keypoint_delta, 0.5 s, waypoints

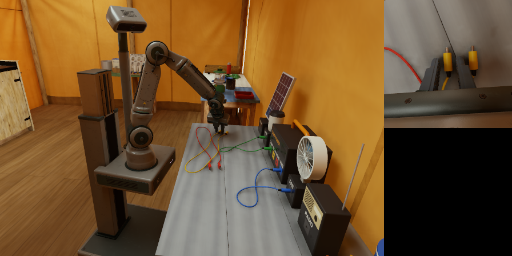R 165 493 1195, 18 89 43, 92 0 -40, 25. Base. Camera 511, 1 37 93, 100 -2 0

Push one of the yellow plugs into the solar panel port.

R500501500523500490478500509 B500500500
